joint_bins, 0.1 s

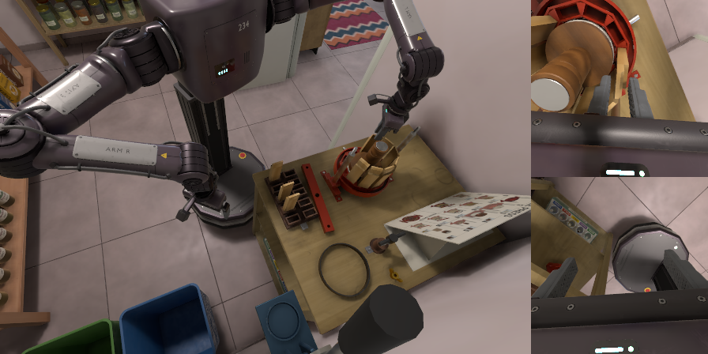R joints 109 69 -129 130 -69 -8 -150, 335 -273 877, 0 0 -100, -89 -45 0, 110. L joints 115 50 -128 89 -73 16 -20, 521 338 952, 0 0 -100, -56 83 0, 22. Torso joints 734. Base. Camera 636 -368 1618, -32 36 -87, 67 74 6

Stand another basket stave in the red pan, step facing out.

128 128 128 128 128 128 128 255 129 129 132 137 125 126 141 58 128 128 128 128
